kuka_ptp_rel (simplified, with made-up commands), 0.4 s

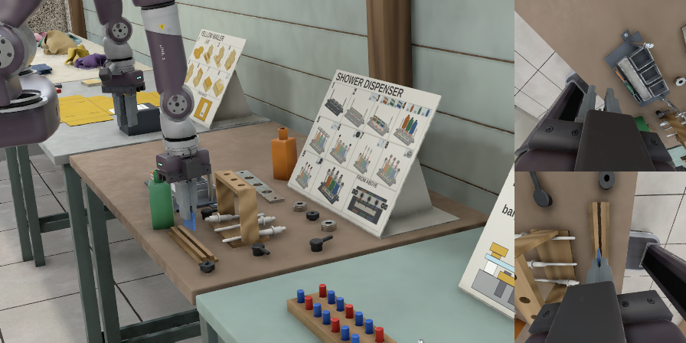R joints 13 33 43 99 -2 5 64, 361 -261 76, 0 0 -100, -96 -26 0, 4. L joints 6 12 39 118 0 11 40, 322 214 172, 0 0 -100, 72 -69 0, 20. Torso joints 804. Base. Camera 63 -1848 615, 26 92 -28, 95 -29 -7

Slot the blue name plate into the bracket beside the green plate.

R: PTP_REL {A1 -0.82, A2 -5.32, A3 -2.44, A4 4.39, A5 0.63, A6 3.43, A7 -16.23}
R: GRIP(0.0)
L: PTP_REL {A1 0.02, A2 -0.02, A3 0.03, A4 -0.01, A5 0.03, A6 -0.01, A7 -0.05}
